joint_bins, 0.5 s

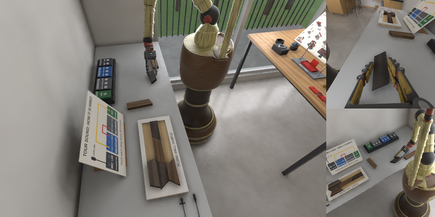R joints 30 38 48 88 57 58 -5, 428 1 44, 1 82 -58, 98 11 17, 47. Torso joints 307. Base. Camera 528 1132 960, -11 -63 -77, -99 16 0

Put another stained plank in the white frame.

126 113 126 139 128 130 133 76 128 128 128 128
